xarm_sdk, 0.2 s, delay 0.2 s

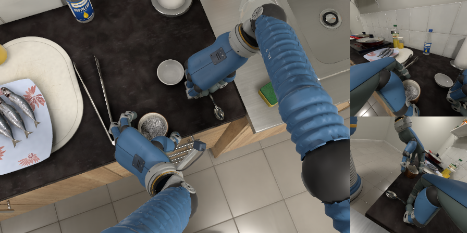R 805 -161 913, -1 1 -100, -4 100 1, 0, tips 30 61 176, 33 86 178, 11 70 120, -19 65 107. L 733 42 953, 40 -34 -85, -64 -77 0, 112, tips 27 -6 198, 42 -144 200, 11 -144 199, -19 -64 107. Camera 516 54 1898, 24 -9 -97, -33 -94 1
right.set_servo_cartesian([804.7, -161.1, 912.8, 179.6, -0.3, -177.5])
right.set_gripper_position(0)
right.move_thumb(29.6, 61.2, 176.4)
right.move_index(33.4, 86.3, 178.4)
right.move_middle(10.8, 70.0, 119.7)
right.move_ring(-18.6, 65.0, 106.8)
left.set_servo_cartesian([733.4, 41.7, 953.2, 179.9, -32.0, -39.9])
left.set_gripper_position(617)
left.move_thumb(26.8, -6.2, 198.2)
left.move_index(41.6, -143.7, 199.7)
left.move_middle(10.7, -143.6, 199.5)
left.move_ring(-18.8, -64.4, 106.6)

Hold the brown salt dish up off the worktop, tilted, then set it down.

right.set_servo_cartesian([804.4, -162.2, 909.3, 179.7, -0.3, -177.4])
right.move_thumb(29.7, 64.7, 174.8)
right.move_index(33.5, 83.2, 177.0)
right.move_middle(10.9, 70.2, 113.1)
right.move_ring(-18.6, 65.1, 100.1)
left.set_servo_cartesian([733.5, 41.3, 950.2, 179.9, -32.0, -39.9])
left.set_gripper_position(618)
left.move_thumb(26.8, -5.9, 198.2)
left.move_index(41.7, -143.3, 199.7)
left.move_middle(10.7, -143.8, 199.5)
left.move_ring(-18.9, -64.4, 106.5)
